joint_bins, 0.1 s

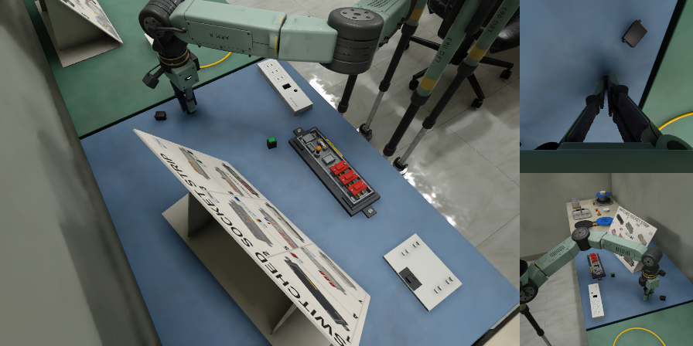R joints -32 105 93 84 75 89 -58, 793 -105 29, 0 0 -100, 11 -99 0, 4. Torso joints 583. Base. Camera 936 479 632, -26 -44 -86, -84 54 -2

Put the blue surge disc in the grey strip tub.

128 129 127 127 127 129 127 0 128 128 128 128
